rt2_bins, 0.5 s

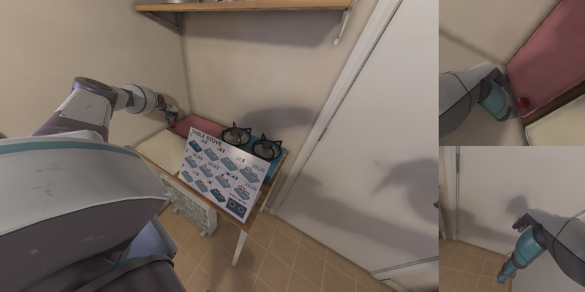R 672 -287 245, 0 0 -100, 100 0 0, 119, tips 21 -14 152, 30 130 154, 6 130 154. L 531 1016 71, -7 32 -95, -98 -20 0, 23, tips 21 -27 153, 22 -88 155, 8 -54 93. Base. Head 45 42. Camera 97 59 688, 53 53 -67, 71 -71 0

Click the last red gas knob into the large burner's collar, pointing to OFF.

0 128 128 128 128 128 128 0 128 128 128 128 128 128 128 128 128 128 128 103 127 128 130 205 128 128 128 128 128 128 128 128 128 128 128 128 128 128
